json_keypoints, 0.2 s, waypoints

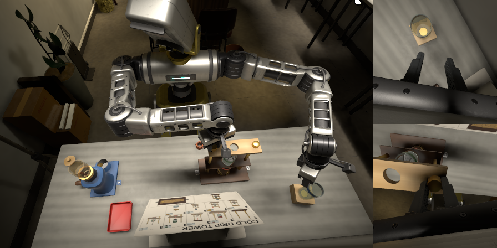R 366 109 1077, 0 1 -100, 36 -93 -1, 25. L 485 454 1005, 24 24 -94, 70 -71 0, 40. Base. Camera 642 6 1705, -52 1 -86, 5 100 -2
{"right": {"points": [365.4, 107.9, 1197.5, 357.5, 129.7, 1077.6, 373.8, 87.8, 1077.3]}, "left": {"points": [456.4, 424.3, 1117.4, 506.3, 432.3, 1004.5, 464.2, 474.8, 1004.7]}, "base": [0.0, 0.0, 0.000]}

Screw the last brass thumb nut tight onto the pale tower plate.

{"right": {"points": [366.0, 107.9, 1197.5, 367.3, 118.5, 1077.5, 365.9, 98.5, 1077.4]}, "left": {"points": [456.7, 424.1, 1117.4, 506.4, 432.2, 1004.4, 464.3, 474.7, 1004.8]}, "base": [-0.1, 0.0, 0.000]}
